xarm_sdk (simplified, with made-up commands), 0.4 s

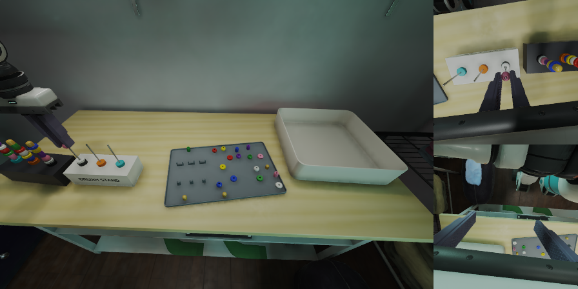R 201 -280 355, 0 0 -100, 0 100 0, 128. L 453 518 172, 0 0 -100, -8 100 0, 18. Base. Camera 151 9 506, 71 8 -70, 11 -99 0
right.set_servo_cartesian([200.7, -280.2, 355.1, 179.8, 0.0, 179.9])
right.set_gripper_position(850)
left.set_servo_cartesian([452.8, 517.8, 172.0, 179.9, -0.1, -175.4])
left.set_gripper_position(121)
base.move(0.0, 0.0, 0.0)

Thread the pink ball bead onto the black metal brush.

right.set_servo_cartesian([200.7, -280.3, 355.2, 179.8, 0.0, 179.9])
left.set_servo_cartesian([452.9, 517.6, 120.5, 180.0, 0.0, -175.4])
left.set_gripper_position(0)
base.move(-0.1, 0.0, 0.0)
